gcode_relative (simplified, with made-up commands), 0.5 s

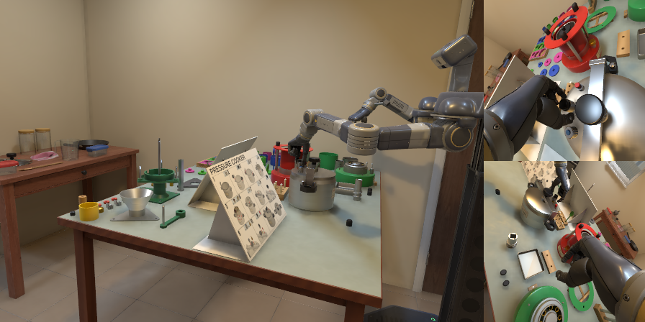R 370 -341 292, 0 0 -100, 79 62 0, 10, tips 15 29 125, 15 65 126, 6 43 74, -10 40 66, -21 39 59. L 594 14 189, 0 1 -100, -60 80 1, 21, tips 15 -22 124, 16 -72 126, 6 -43 73, -10 -41 63, -22 -40 57. Base. Camera 369 1457 493, 32 -92 -21, -94 -33 4

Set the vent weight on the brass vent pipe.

T1 G91 G1 X0.0 Y0.0 Z0.0 A0.0 B0.0 C0.0 S9.5
T2 G91 G1 X-0.9 Y1.4 Z17.5 A0.0 B0.0 C0.0 S21.5
T2 M100 (ring) 0.0 0.9 2.4
T2 M100 (little) 0.7 0.1 1.5
